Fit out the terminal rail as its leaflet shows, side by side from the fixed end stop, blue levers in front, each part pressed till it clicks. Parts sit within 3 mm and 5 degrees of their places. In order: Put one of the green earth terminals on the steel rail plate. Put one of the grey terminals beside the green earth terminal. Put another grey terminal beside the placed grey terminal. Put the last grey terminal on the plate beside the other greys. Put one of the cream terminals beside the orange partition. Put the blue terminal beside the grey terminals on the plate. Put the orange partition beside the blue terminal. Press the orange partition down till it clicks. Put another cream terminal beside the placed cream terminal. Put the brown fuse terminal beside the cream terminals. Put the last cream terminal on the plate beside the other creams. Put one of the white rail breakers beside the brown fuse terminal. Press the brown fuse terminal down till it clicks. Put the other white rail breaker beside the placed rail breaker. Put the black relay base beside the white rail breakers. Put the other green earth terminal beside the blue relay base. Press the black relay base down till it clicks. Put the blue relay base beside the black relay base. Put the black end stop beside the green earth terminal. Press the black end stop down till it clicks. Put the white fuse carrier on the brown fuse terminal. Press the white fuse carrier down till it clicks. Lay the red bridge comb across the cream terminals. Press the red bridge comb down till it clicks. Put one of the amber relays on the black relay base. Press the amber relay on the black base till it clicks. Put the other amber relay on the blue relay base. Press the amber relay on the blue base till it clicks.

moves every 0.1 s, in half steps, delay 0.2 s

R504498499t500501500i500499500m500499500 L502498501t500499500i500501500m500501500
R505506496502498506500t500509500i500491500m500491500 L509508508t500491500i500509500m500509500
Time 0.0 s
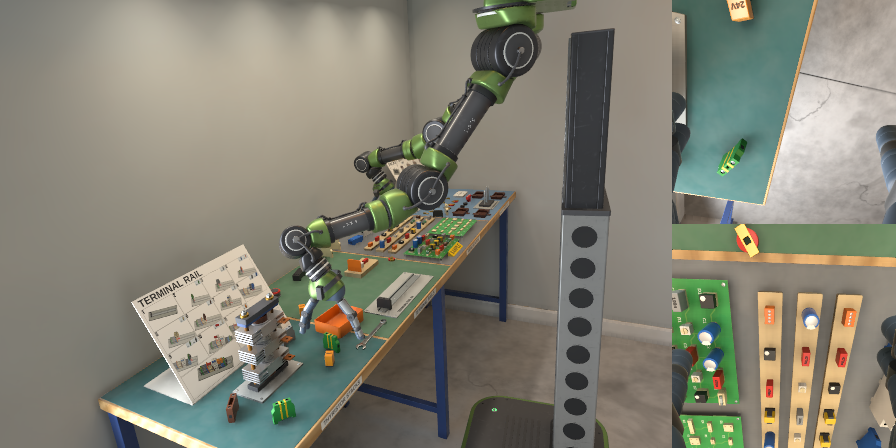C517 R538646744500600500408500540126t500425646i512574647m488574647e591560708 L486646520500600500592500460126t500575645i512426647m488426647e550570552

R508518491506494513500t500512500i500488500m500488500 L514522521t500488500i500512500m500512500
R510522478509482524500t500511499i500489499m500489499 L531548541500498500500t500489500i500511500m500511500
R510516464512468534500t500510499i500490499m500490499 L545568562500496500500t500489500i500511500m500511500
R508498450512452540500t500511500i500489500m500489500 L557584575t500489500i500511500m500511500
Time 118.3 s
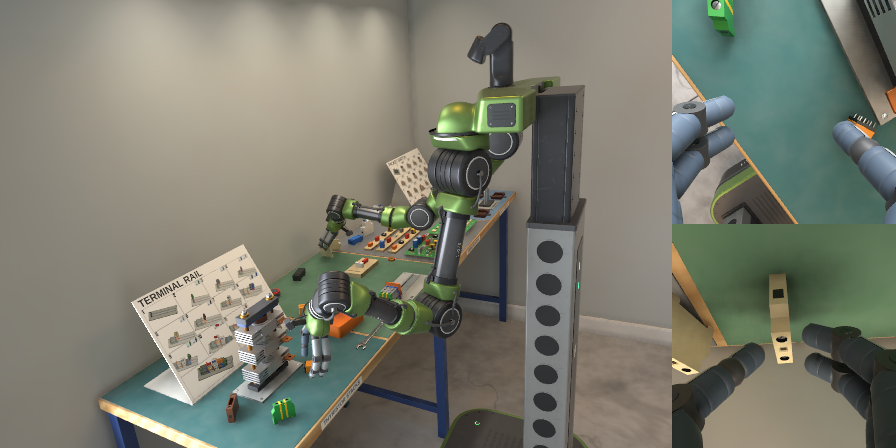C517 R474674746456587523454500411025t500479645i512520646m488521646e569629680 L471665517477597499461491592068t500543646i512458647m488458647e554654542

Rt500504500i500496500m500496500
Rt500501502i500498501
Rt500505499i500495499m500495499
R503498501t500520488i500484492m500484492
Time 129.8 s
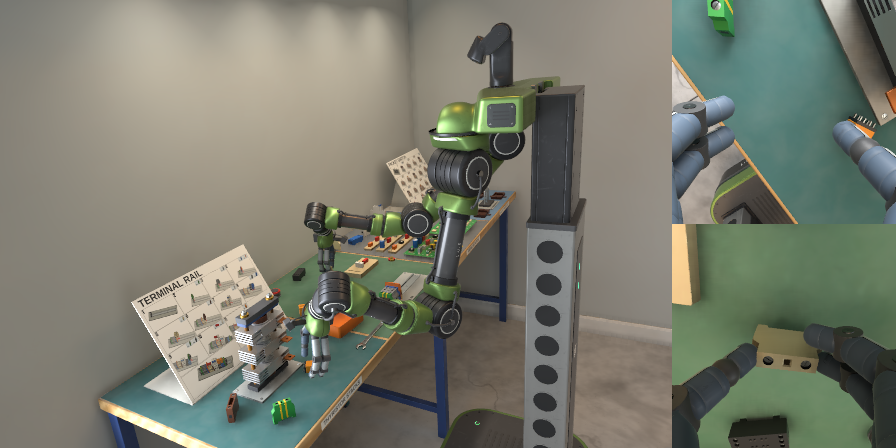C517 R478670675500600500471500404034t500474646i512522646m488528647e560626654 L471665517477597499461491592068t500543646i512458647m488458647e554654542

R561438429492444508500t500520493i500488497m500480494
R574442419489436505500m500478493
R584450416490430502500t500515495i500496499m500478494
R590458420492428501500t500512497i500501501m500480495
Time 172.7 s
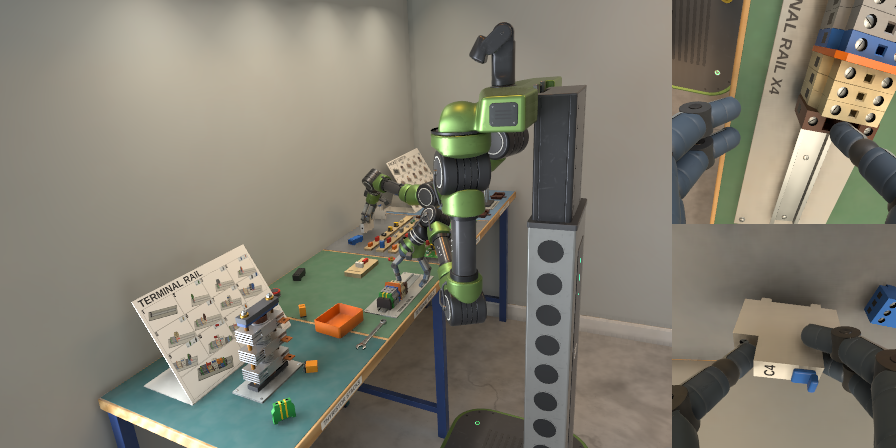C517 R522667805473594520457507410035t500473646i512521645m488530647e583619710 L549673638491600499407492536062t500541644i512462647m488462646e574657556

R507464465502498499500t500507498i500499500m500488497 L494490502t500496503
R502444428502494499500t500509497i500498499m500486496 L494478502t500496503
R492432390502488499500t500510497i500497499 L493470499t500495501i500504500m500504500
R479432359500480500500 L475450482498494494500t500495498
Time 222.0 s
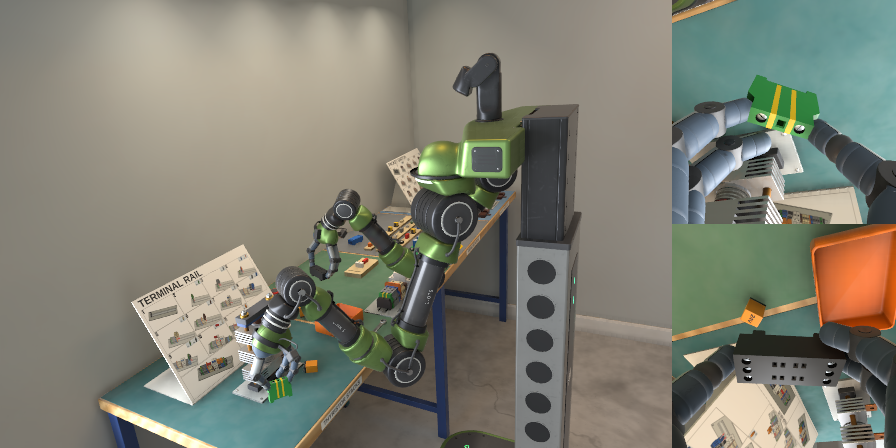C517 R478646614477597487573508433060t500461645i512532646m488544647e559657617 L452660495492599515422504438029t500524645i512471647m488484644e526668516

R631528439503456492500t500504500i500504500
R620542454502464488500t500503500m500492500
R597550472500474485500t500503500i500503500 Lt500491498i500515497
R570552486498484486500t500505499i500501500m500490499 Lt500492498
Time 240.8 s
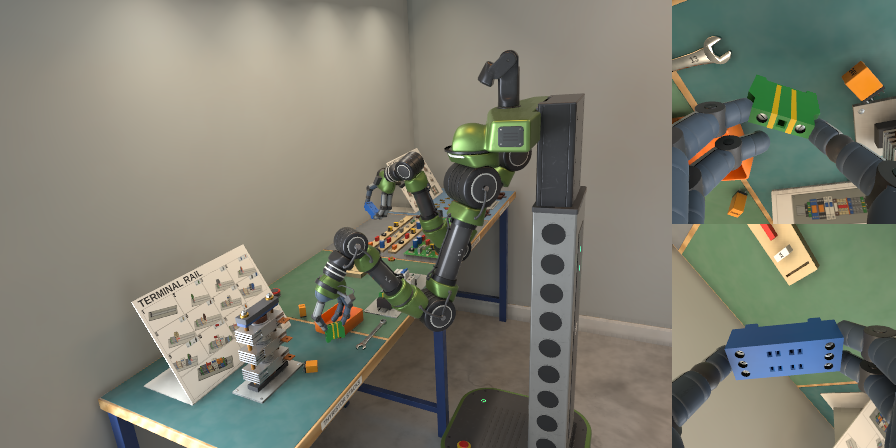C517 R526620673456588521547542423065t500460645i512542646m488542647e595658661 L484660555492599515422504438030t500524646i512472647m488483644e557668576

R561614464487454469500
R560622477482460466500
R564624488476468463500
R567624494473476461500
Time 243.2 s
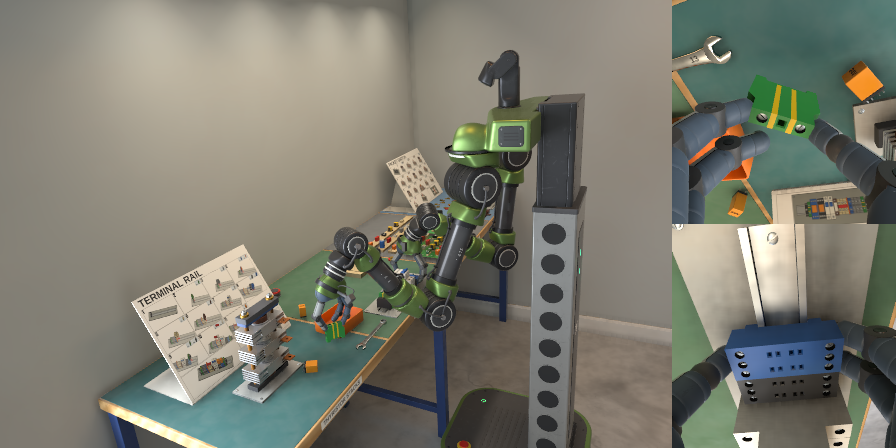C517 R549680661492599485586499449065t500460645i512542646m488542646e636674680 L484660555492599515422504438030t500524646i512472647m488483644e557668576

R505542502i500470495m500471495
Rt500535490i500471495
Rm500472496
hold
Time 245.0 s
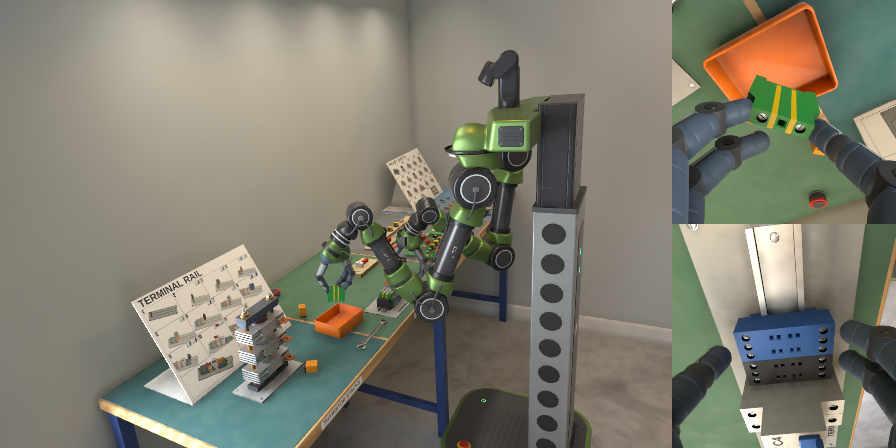C517 R549672663492599486585500448063t500460646i512540647m488540647e631674679 L487651602488598515406494466030t500524646i512472647m488483644e558669592

R527456651513520495500t500505500i500495500m500495500 L563490656503534503500
R536476663511522491500t500505500i500495500m500495500 L571492650503534503500
R543490660512522488500t500505499i500497499m500497499 L583492645503534503500
R549498649512522488500t500513497i500490498m500490498 L591494640503534503500
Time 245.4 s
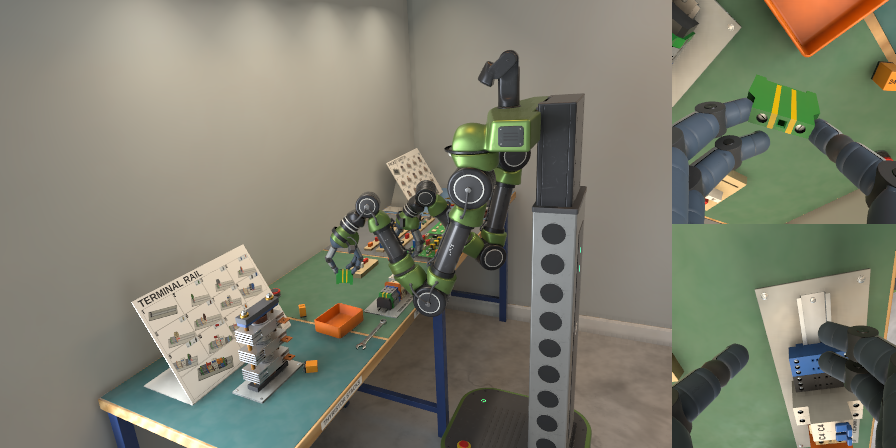C517 R552662686493600493580501439047t500468646i512531647m488531647e626673682 L496650629489598518401492485030t500524646i512472647m488483644e561669601

R547502623511520489500t500504499i500497499m500497499 L599494634503534503500
R540504591508516492500t500498501i500501501m500501501 L607496626503534501500
R528504557m500503501 L615496619504534500500
R517502530503504497500 L622496611504534500500
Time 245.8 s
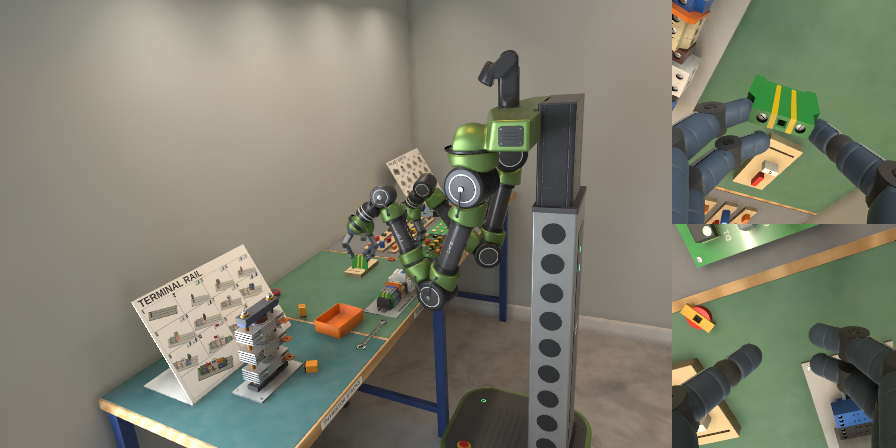C517 R559662707498600498573500431033t500475644i512526646m488526646e627673685 L510649649491597520401490502030t500524646i512472647m488483644e565670606

L629496602504534500500
L636498593503534501500
R499500498 L625512565501528497500
L598536526494520492500
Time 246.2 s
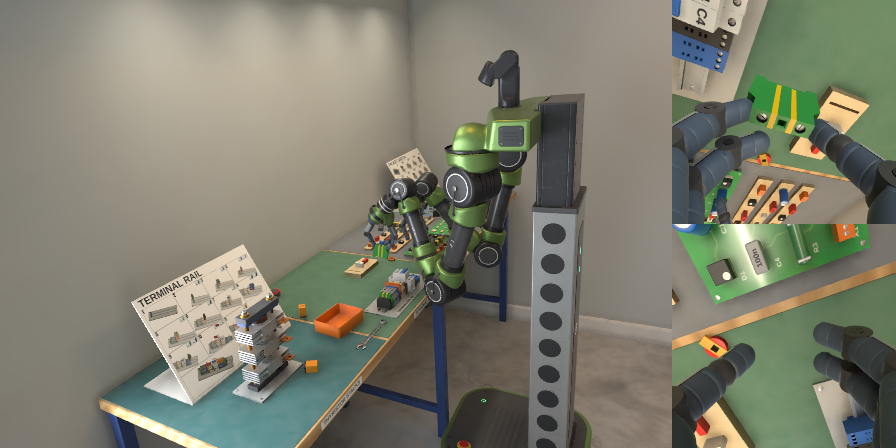C517 R562663713500600500571500429040t500471646i512528647m488528647e627673687 L533648670494597524403489523030t500524646i512472647m488483644e575670614

L564552493492508486500
L537556474490502487500
L520542474494500490500
L510524483
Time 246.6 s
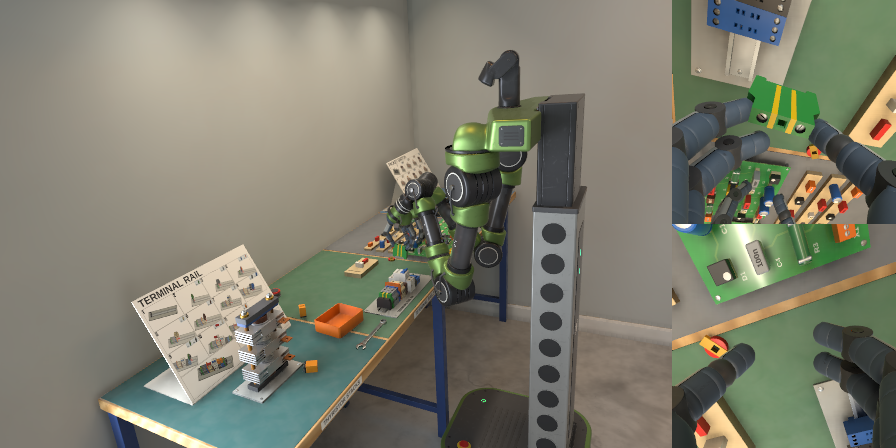C517 R562663713500600500571500429040t500471646i512528647m488528647e627673687 L546655673501598520405495531030t500524646i512472647m488483644e581672609

L503508492498500496500
hold
hold
hold
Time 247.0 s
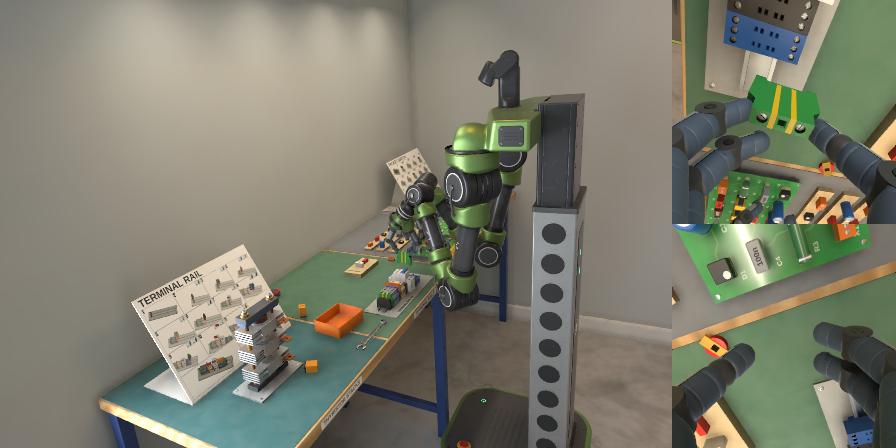C517 R561663712500600500571500429040t500471646i512528647m488528647e627673687 L547659671504598518405498532030t500524646i512472647m488483644e581672606

hold
hold
hold
R501500497 L501500497
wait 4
B494499500
B488499500
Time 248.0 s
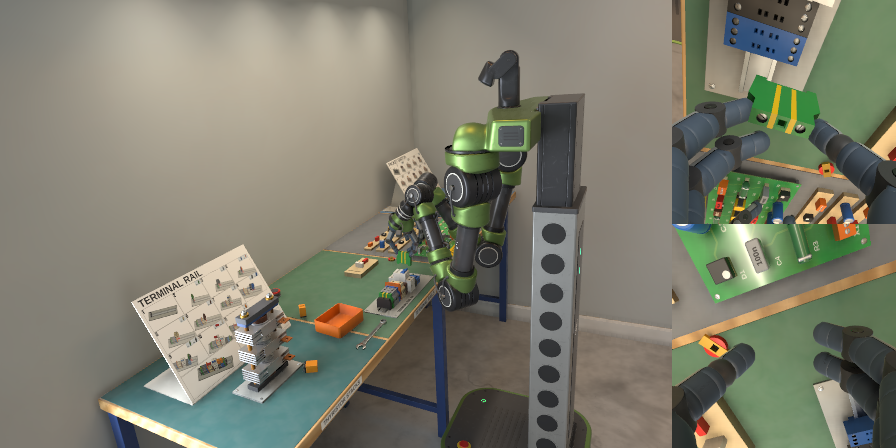C517 R561663712500600500571500429040t500471646i512528647m488528647e627673687 L547659671504598518405498532030t500524646i512472647m488483644e581672606

B487499500
hold
hold
hold
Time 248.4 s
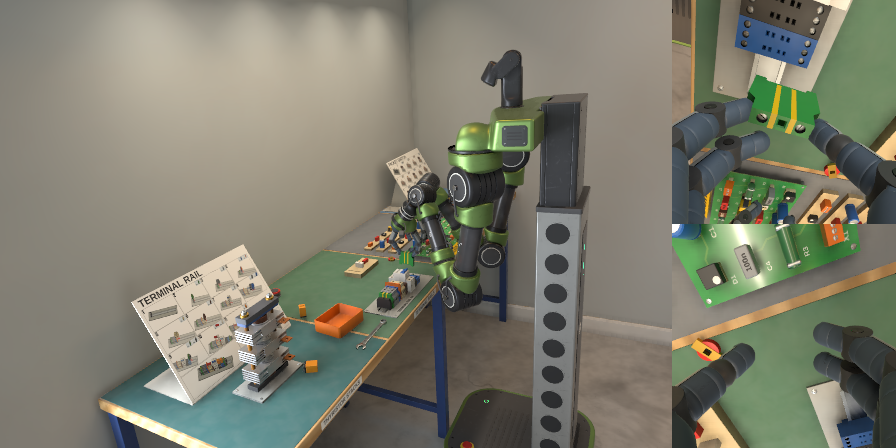C517 R565663711500600500571500429040t500471646i512528647m488528647e631673685 L550659669504598518405498532030t500524646i512472647m488483644e585672605

hold
hold
hold
hold
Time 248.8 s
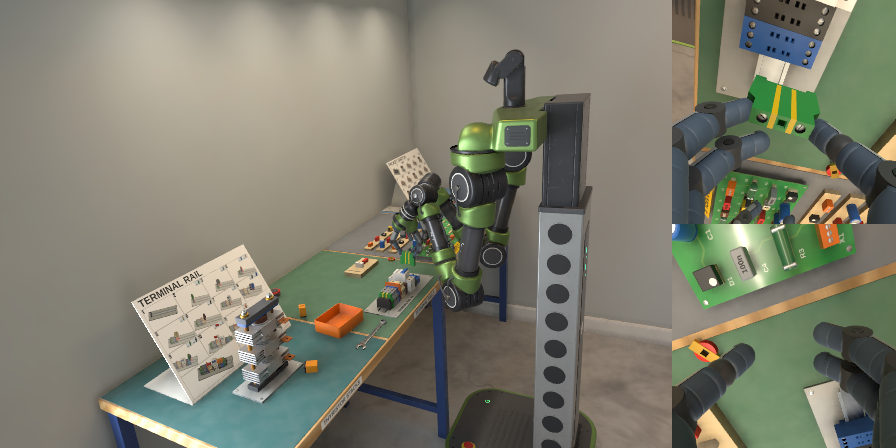C517 R564663711500600500571499429040t500471646i512528647m488528647e631673685 L550659669505598518405499532030t500524646i512472647m488483644e585672605

hold
hold
L505514496495500498500
L510528492491498495500
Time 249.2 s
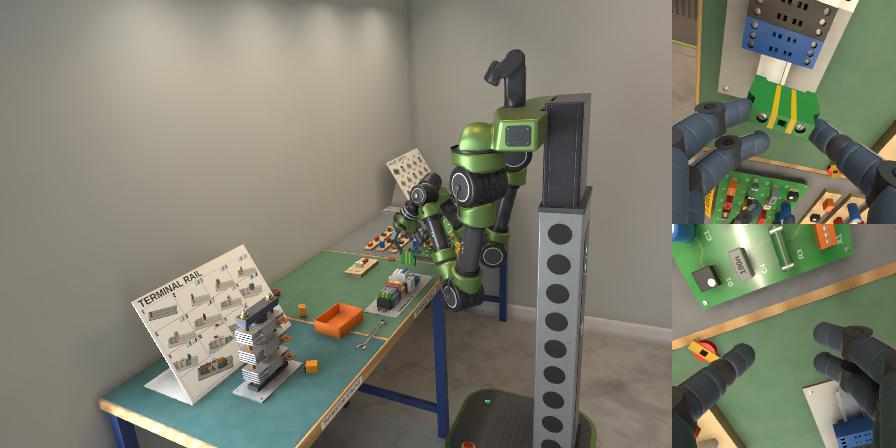C517 R565663711500600500571500429040t500471646i512528647m488528647e631673685 L551659669504598518405498532030t500524646i512472647m488483644e585672605

L511546491491498493500
L508556492491498493500
L501556493
L499550492
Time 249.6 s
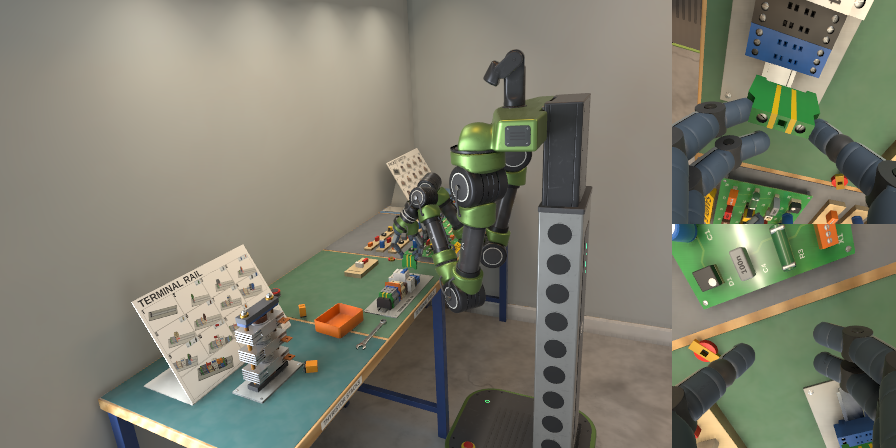C517 R565663711500600500571500429040t500471646i512528647m488528647e631673685 L552664668507599514405502531030t500524646i512472647m488483644e586673601

L499540492
L500532496
L500530496
L501528497
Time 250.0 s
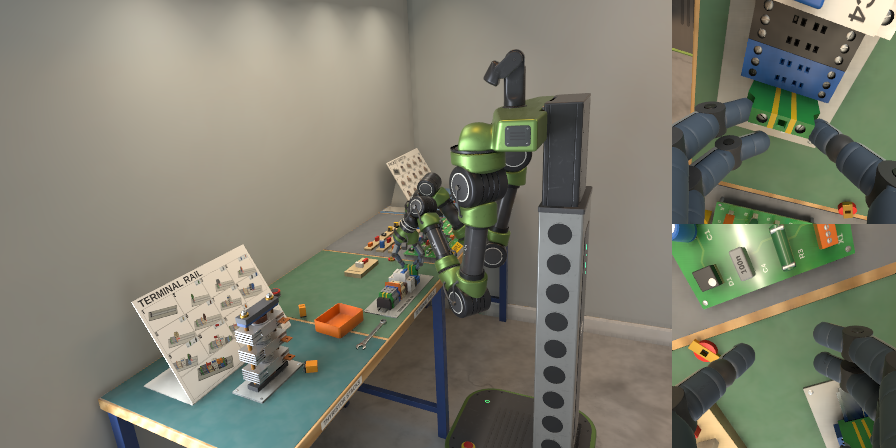C517 R565663711500600500571500429040t500471646i512528647m488528647e631673685 L552671667509599512405504530030t500524646i512472647m488483644e588674597

L500532496
L498538494m500501500
L498536494t500487495i500517497m500503499
Lt500491497i500514499m500499500
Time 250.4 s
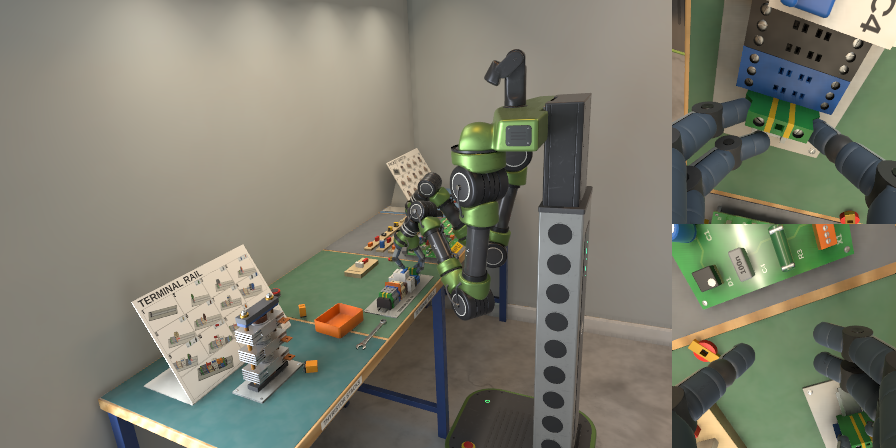C517 R565663711500600500571500429040t500471646i512528647m488528647e631673685 L552674667508599513405504530029t500523645i512470646m488483644e589674594

Lt500495500i500511501m500496502
Lt500496500m500495502
hold
hold
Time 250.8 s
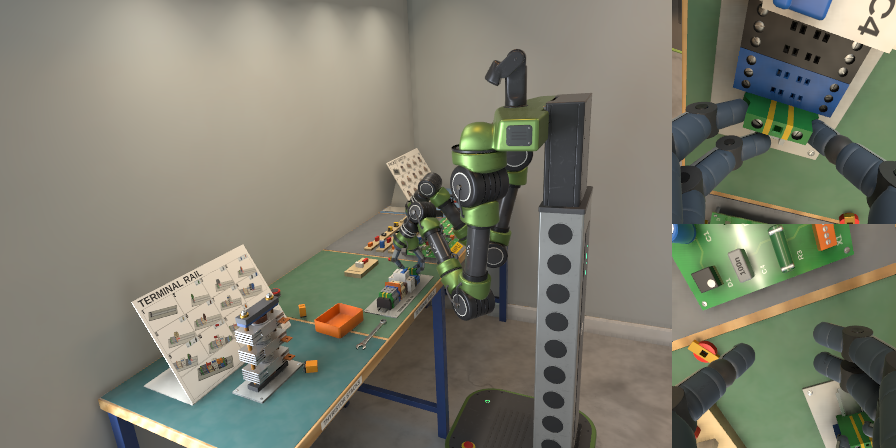C517 R565663711500600500571500429040t500471646i512528647m488528647e631673685 L551675667509599513405505530029t500522644i512468645m488483645e589674594

L505514496t500498500i500507500m500500499
L506500498t500499500i500500501m500501500
L508494499t500501500i500498500m500499500
L510488498t500502500i500496500m500497500
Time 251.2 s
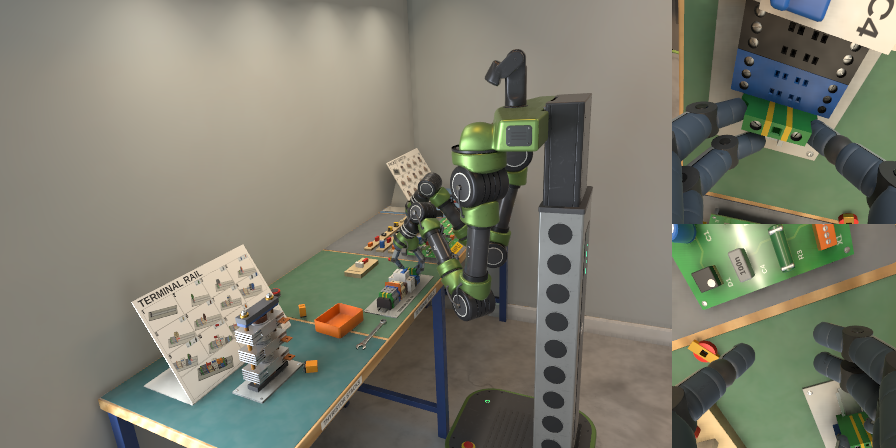C517 R565663711500600500571500429040t500471646i512528647m488528647e631673685 L551675667508599513405504530031t500522644i512468646m488480645e589674593

L512474497t500504500i500495500m500496500
L507458497t500499500i500499500m500499500
L506446498t500509500i500492500m500487500
L502444499t500512501i500494501m500486501
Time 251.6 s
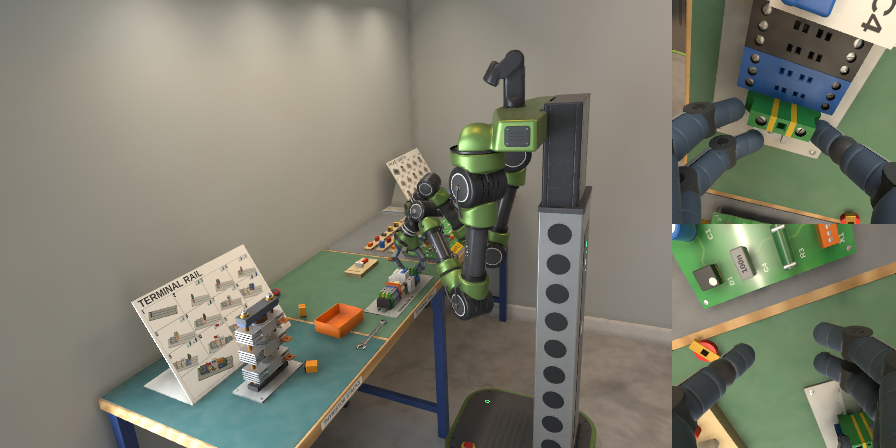C517 R565663711500600500571500429040t500471646i512528647m488528647e631673685 L552674667509599512405504530038t500527644i512465646m488478645e589674594

L502460499t500511501i500497501
Lt500505501i500502500m500494501
Li500504500
hold
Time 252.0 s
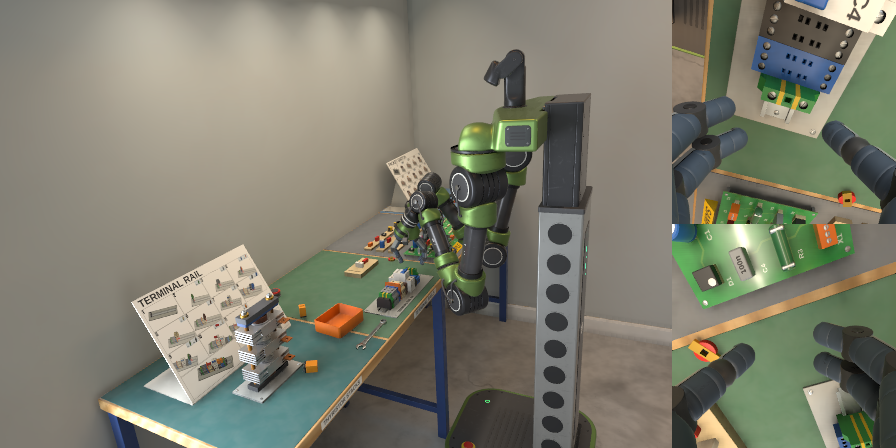C517 R565663711500600500571500429040t500471646i512528647m488528647e631673685 L553665667508599512405504531058t500537645i512459647m488466646e586673601

Lm500499500
hold
R502498499 L500498500
R502490499e500490500 L499490498e499490498
R502478499e500480500 L501478497e499480498
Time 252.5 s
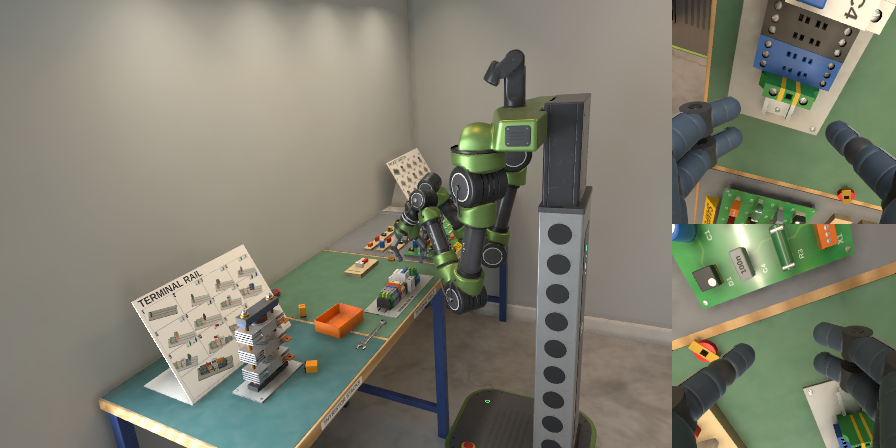C517 R565663711500600500571500429040t500471646i512528647m488528647e631673685 L553665667508599512405504530058t500538646i512462647m488463647e586673602

R501466497e500466500 L501466497e501466497
R501454497e500456500 L504456498e500456500
R501444497e496448502 L502444499e499448503
R502432499e488442503 L502434499e496444510
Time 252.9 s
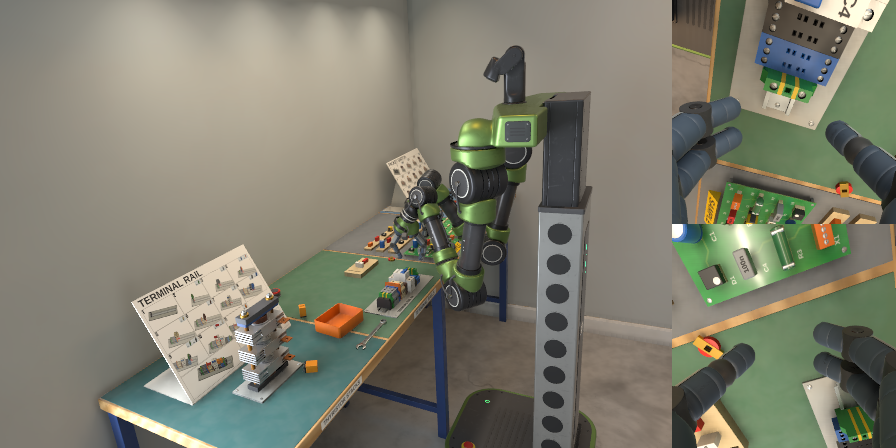C517 R565659711500600500571500429040t500471646i512528647m488528647e631670685 L552661667508599512405504530058t500538646i512462647m488463647e586670602

R502436499e492444501 L502436499e497444508
R502442499e496446502 L501442497e499446503
R502446499e500446500 L501446497e500446500
R501446497e500446500 L501444497e500446500
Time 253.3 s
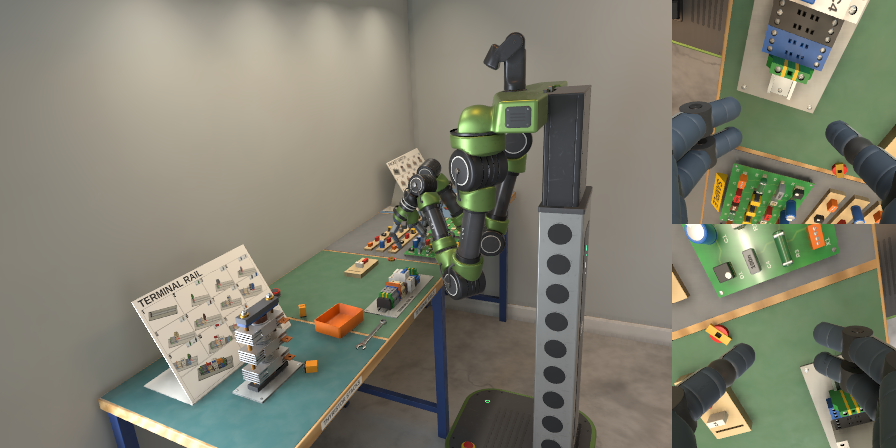C517 R565649711500600500571500429040t500471646i512528647m488528647e629661685 L553650667508599512405504530058t500538646i512462647m488463647e586661603

R501444497e498446501 L502444499e500446500
R501446497e500446500 L502446499e500446500
R502444499e500446500 L502446499e500446500
R502444499e498446501 L502444499e500446500
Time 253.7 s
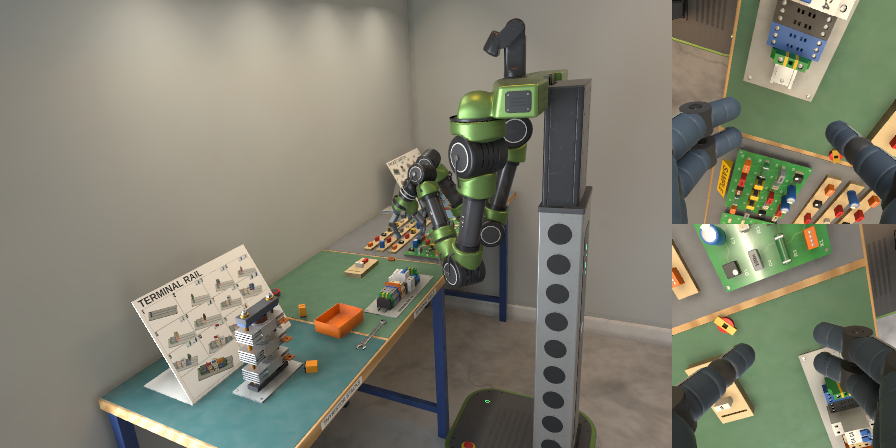C517 R565639711500600500571500429040t500471646i512528647m488528647e629652685 L553641667508599512405504530058t500538646i512462647m488463647e586652603

R502446499e500446500 L502446499e499446498
R502446499e500446500 L502444499e500446500
R502446499e500446500 L501444497e500446500
R501444497e498446501 L501444497e500446500
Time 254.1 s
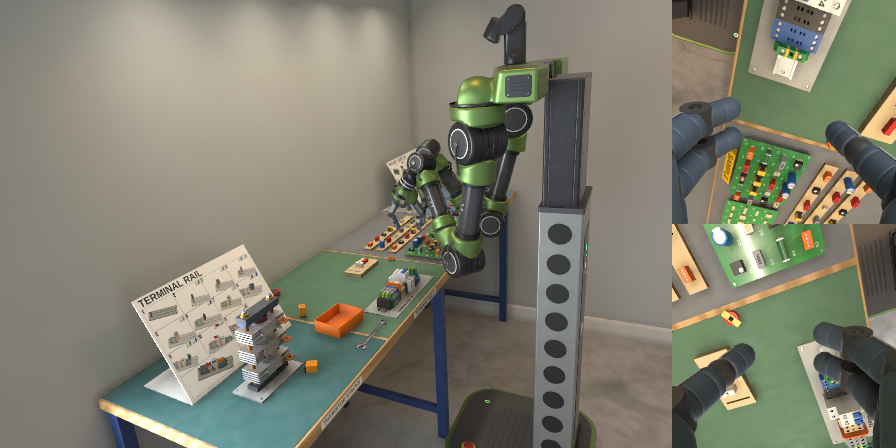C517 R565630711500600500571500429040t500471646i512528647m488528647e629643685 L553632667508599512405504530058t500538646i512462647m488463647e586643603

R501444497e500446500 L501446497e499446498
R501446497e502446499 L502448499e501446497
R502446499e502446499 L502448499e501446497
R502446499e500446500 L502446499e500446500
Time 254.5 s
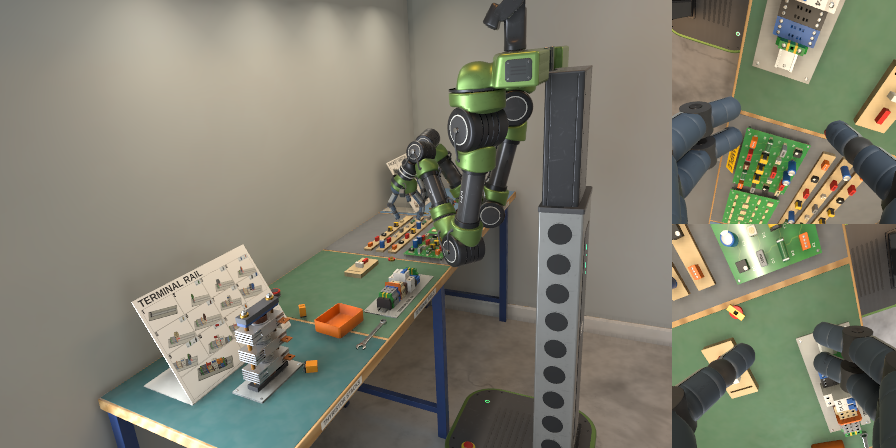C517 R565620711500600500571500429040t500471646i512528647m488528647e629632685 L552622667508599512405504530058t500538646i512462647m488463647e586632603

R502446499e500446500 L502446499e500446500
R502446499e500446500 L501446497e499446498
R501450497e506446498 L501450497e502446495
R501458497e512450497 L501458497e504450488
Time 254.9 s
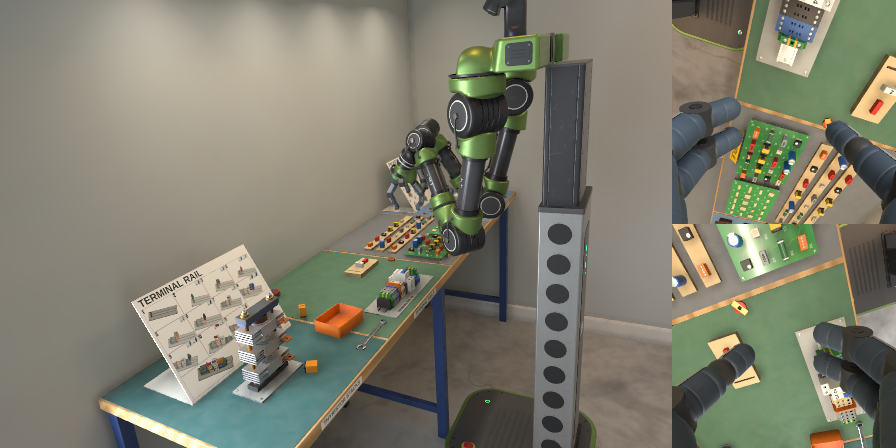C517 R565612711500600500571500429040t500471646i512528647m488528647e629625685 L553614667508599512405504530058t500538646i512462647m488463647e586625603

R503470497e510462498 L502470499e504462490
hold
L502492499
hold
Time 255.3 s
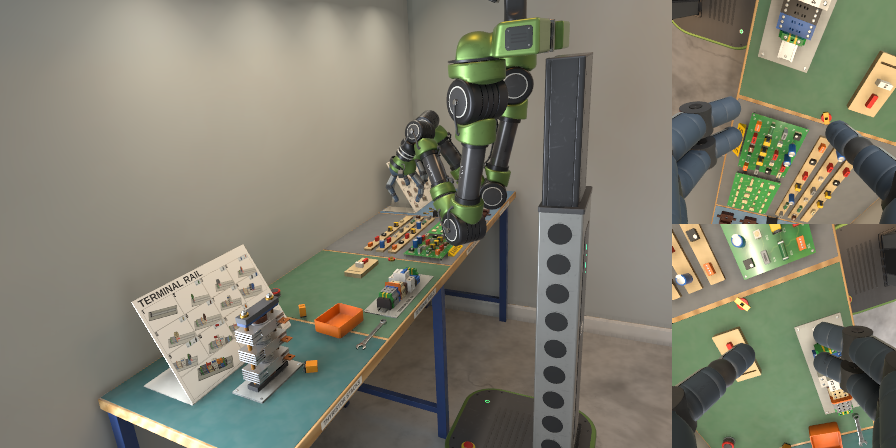C517 R565606711500600500571500429040t500471646i512528647m488528647e631616685 L553607667508599512405504530058t500538646i512462647m488463647e586616601

hold
B500499500
B500495500
B500488500
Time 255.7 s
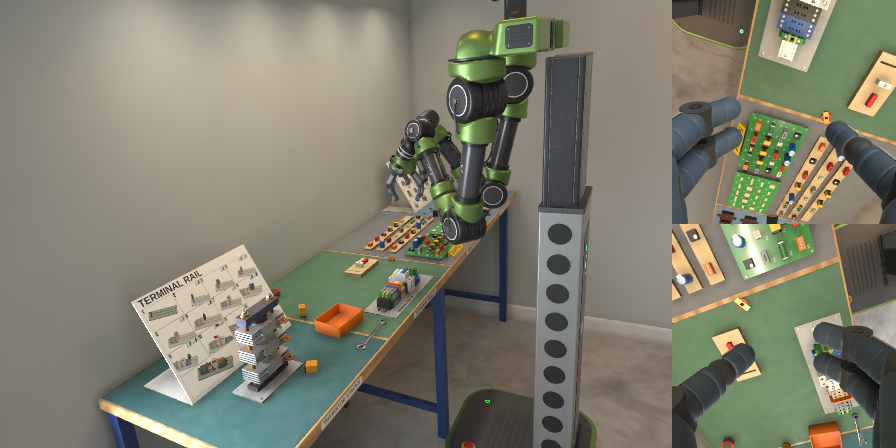C517 R565606711500600500571500429040t500471646i512528647m488528647e631616685 L552607667508599512405504530058t500538646i512462647m488463647e586616602

B500481500
B500474500
B500468500
B500462500
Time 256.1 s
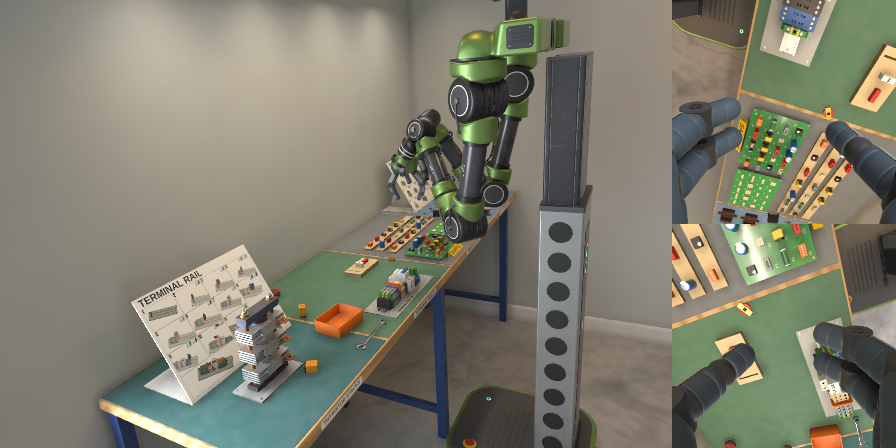C517 R568605716500600500571500429040t500471646i512528647m488528647e635616691 L556607672509599512405504530058t500538646i512462647m488463647e590616608

B500456500
B500451499
R503498501 B500446499
B500442499
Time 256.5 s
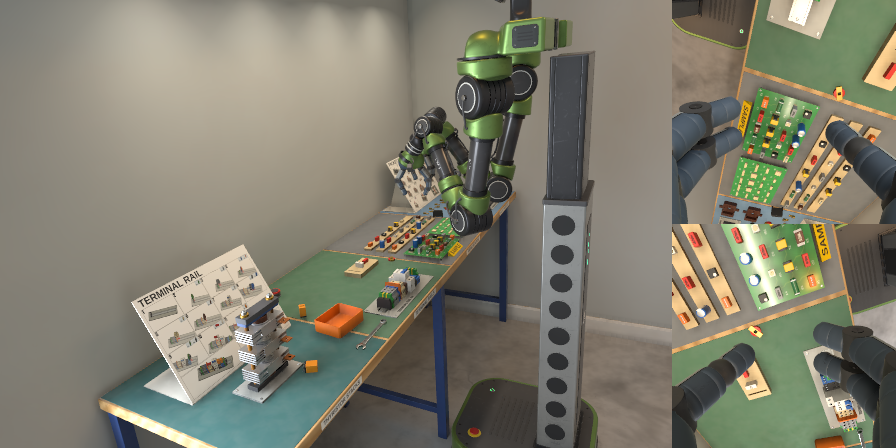C517 R577605732500600500571500429040t500471646i512528647m488528647e644616706 L565607688509599512405504531058t500538646i512462647m488463647e598616623

B500438500
B500434500
B500431500
B500429500
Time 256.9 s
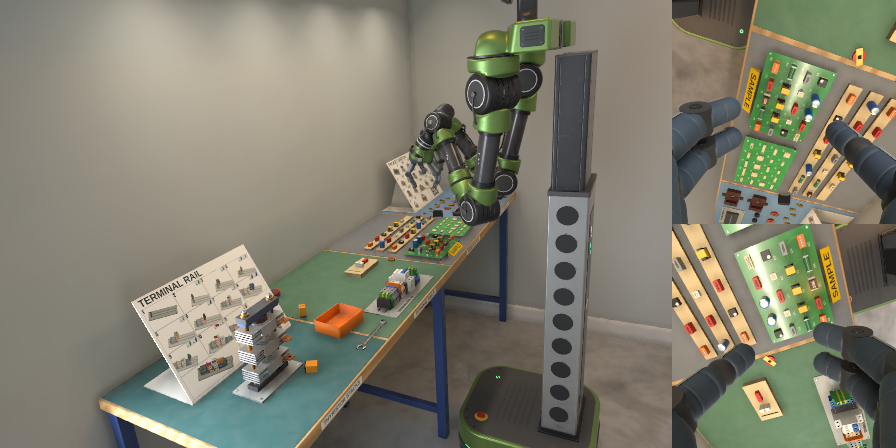C517 R590605754500600500571500429040t500471646i512528647m488528647e656616728 L577607710509599512405504531058t500538646i512462647m488463647e611616645

B500428499
B500427499
B500427499
B500428500
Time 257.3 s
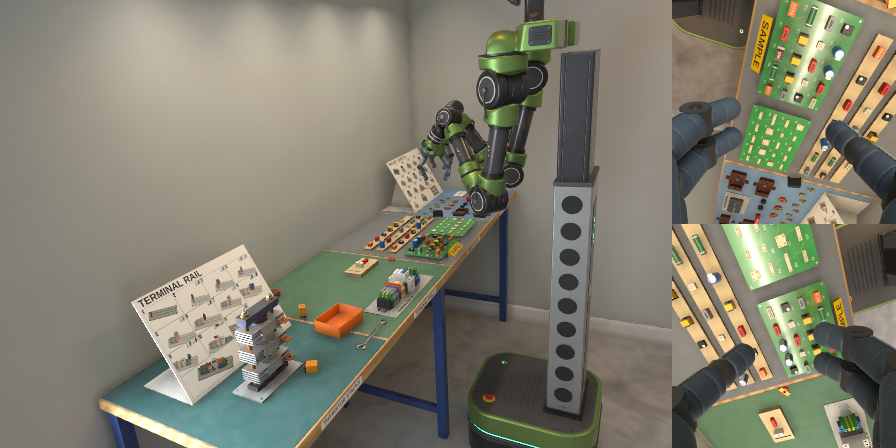C517 R603605777500600500571500429040t500471646i512528647m488528647e667616748 L591607733508599512405504531058t500538646i512462647m488463647e622616665

B500429500
B500431500
B500433500
B500436499
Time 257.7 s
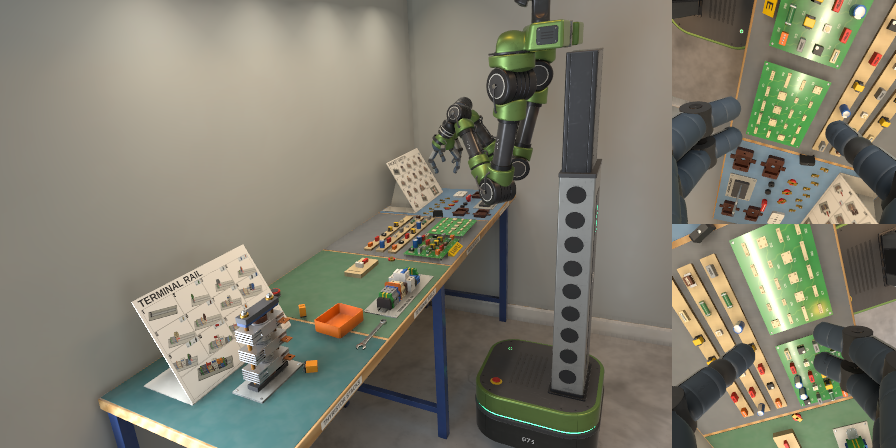C517 R620605806500600500570500429040t500471646i512528647m488528647e686616780 L608607762508599512405504531058t500538646i512462647m488463647e641616697

B500439499
B500443500
B500448500
B500453500
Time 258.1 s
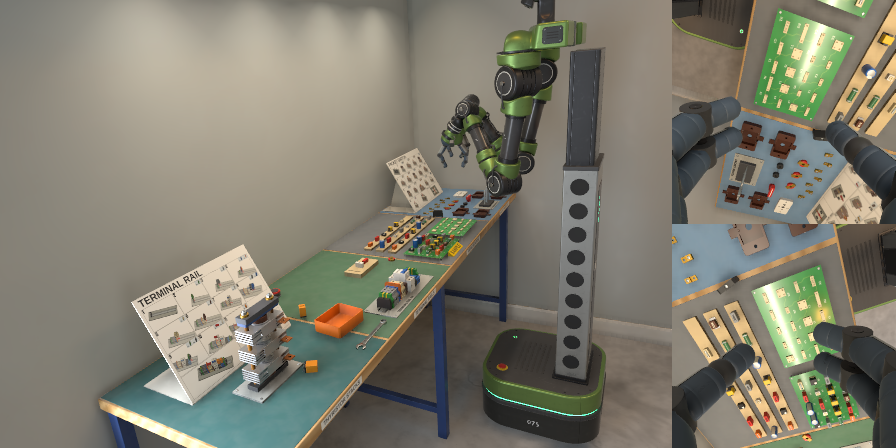C517 R634605829500600500570500429040t500471646i512528647m488528647e699616802 L621607785508599512405504531058t500538646i512462647m488463647e654616719

B500458499
B500464500
B500471500
B500478500
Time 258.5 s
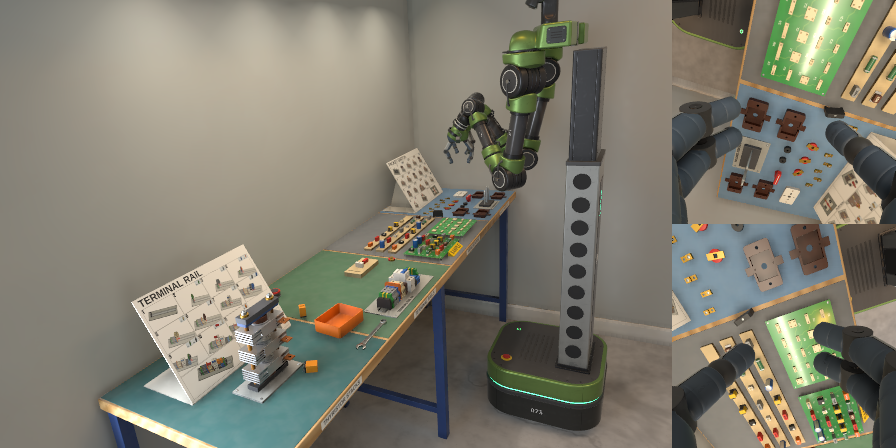C517 R642605843500600500570500429040t500471646i512528647m488528647e706616815 L629607799508599512405504531058t500538646i512462647m488463647e661616732

B500484500
B500490500
hold
hold
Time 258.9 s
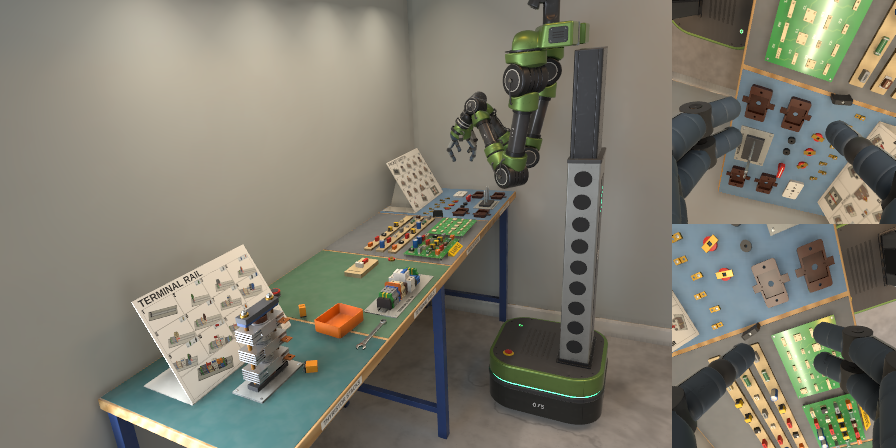C517 R646605850500600500570500429040t500471646i512528647m488528647e712616823 L633607806508599512405504531058t500538646i512462647m488463647e666616740

hold
hold
hold
hold
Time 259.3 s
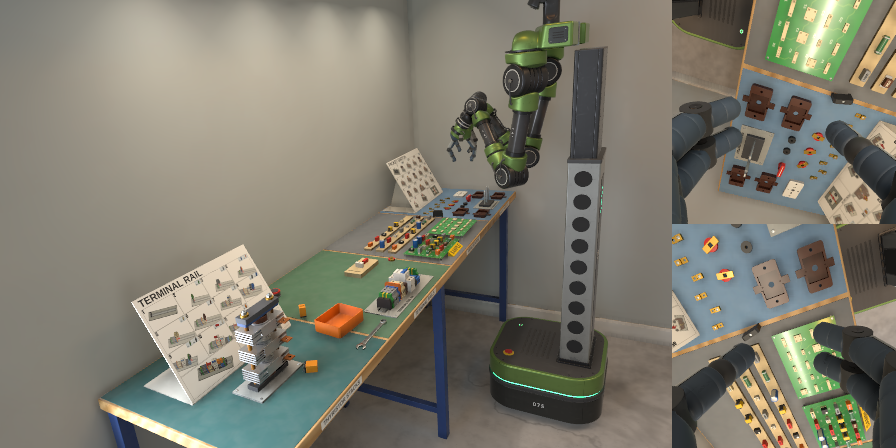C517 R646605850500600500570500429040t500471646i512528647m488528647e712616824 L633607806509599512405504531058t500538646i512462647m488463647e667616741

L493514514501502502500
L481532528500504504500
L462560553501506506500
L450582576501508508500
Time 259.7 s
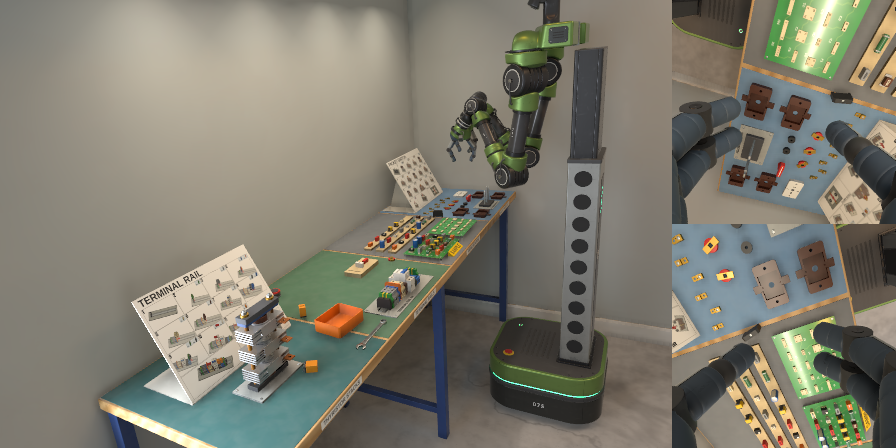C517 R646605850500600500570500429040t500471646i512528647m488528647e712616824 L633608808508599512405504532058t500538646i512462647m488463647e667616741

L442604592503510507500
L439618598503510507500
L442630594505512507500
L449638589507510506500
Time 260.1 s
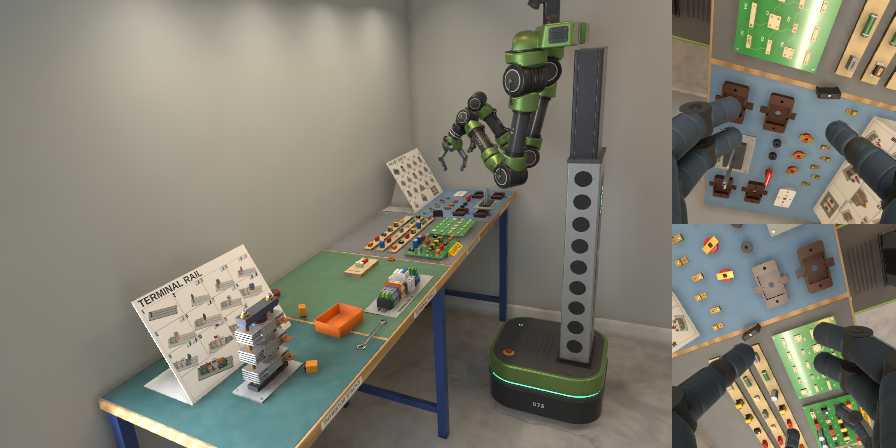C517 R646605850500600500570500429040t500471646i512528647m488528647e712616824 L624622820505599512407500536058t500538646i512462647m488463647e666616742

L455644582508510503500
L460648576507510501500
L467642564506508499500
L473630553506506499500
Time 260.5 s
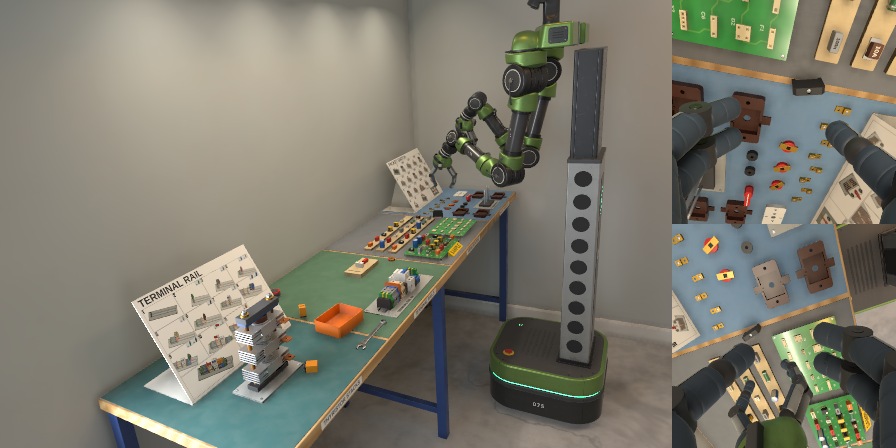C517 R646605850500600500570500429040t500471646i512528647m488528647e712616824 L614648837504599514409498542058t500538646i512462647m488463647e664614746

L482602538
L488574527504502500500
L496542515
hold
